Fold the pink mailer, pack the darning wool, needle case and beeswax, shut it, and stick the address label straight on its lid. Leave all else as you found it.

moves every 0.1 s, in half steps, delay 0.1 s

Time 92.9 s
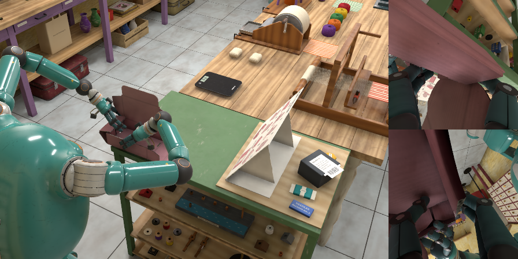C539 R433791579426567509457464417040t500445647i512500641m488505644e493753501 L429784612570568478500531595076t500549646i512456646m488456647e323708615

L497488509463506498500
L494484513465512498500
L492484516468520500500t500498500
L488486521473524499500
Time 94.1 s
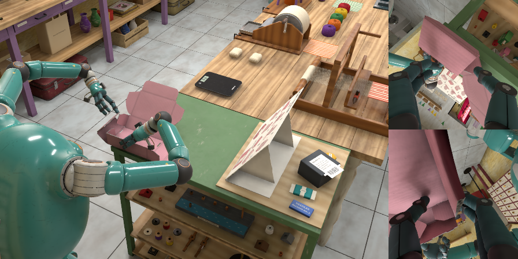C539 R433791579426567509457464417040t500444647i512500640m488505644e493753501 L412777624559554440534550580080t500549646i512452646m488452647e320723616

L480516514531510483500
L483516513531508483500
L485516514531510483500
L485516514531510483500
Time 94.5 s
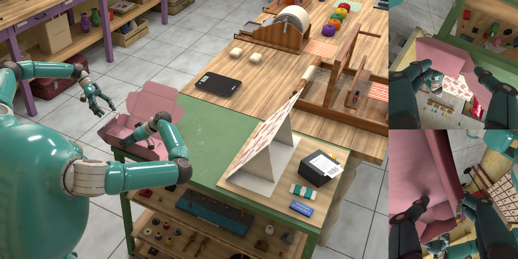C539 R433791579426567509457464417040t500444647i512500640m488504644e493753501 L407780627563559449545526585081t500549645i512452646m488452647e313723615

L485516512529510483500
L486514510527508484500
L491510507518506489500
hold
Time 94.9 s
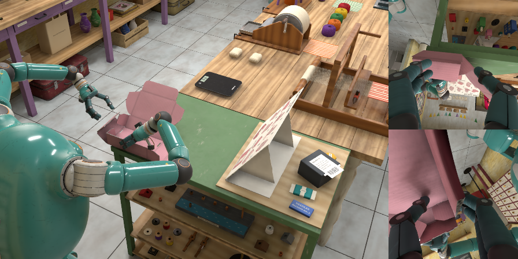C539 R433791579426567509457464417040t500444647i512500640m488504644e493753501 L404783630567561457553501585081t500549645i512452646m488452647e307724613

L503502503
hold
L506508502
L517540500497500501500
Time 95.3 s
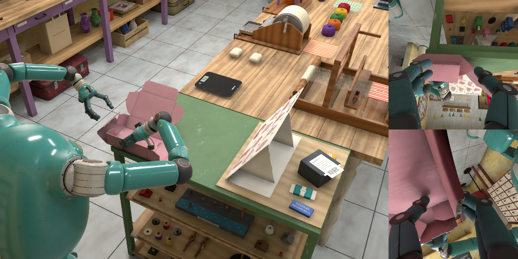C539 R433791579426567509457464417040t500444647i512500640m488504644e493753501 L404783630567561458554500584081t500549645i512452646m488452647e307724613

L531570496497502503500
L544566490492506506500e562536511
L549540485489510509500e573526510
L552522484488514511500
